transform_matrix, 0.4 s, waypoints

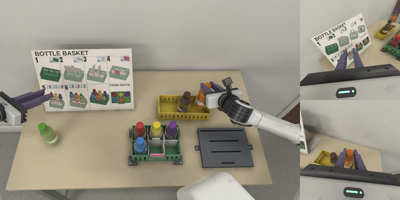R 628 -203 1010, 81 4 -59, 5 -100 0, 29. L 642 444 1049, 62 -60 -51, -70 -72 0, 22. Base. Camera 112 141 1812, 51 -10 -85, -15 -99 3
right matrix: 0.585 0.047 0.810 0.628 0.029 -0.999 0.037 -0.203 0.811 0.002 -0.586 1.010; gripper: 0.029
left matrix: 0.366 -0.696 0.617 0.642 -0.359 -0.718 -0.597 0.444 0.859 -0.003 -0.513 1.049; gripper: 0.022
base: 0.000 0.000 0.000

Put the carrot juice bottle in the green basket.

right matrix: 0.562 0.234 0.793 0.598 0.136 -0.972 0.191 -0.173 0.816 0.000 -0.579 1.093; gripper: 0.000
left matrix: 0.366 -0.696 0.617 0.642 -0.359 -0.718 -0.596 0.444 0.859 -0.003 -0.513 1.049
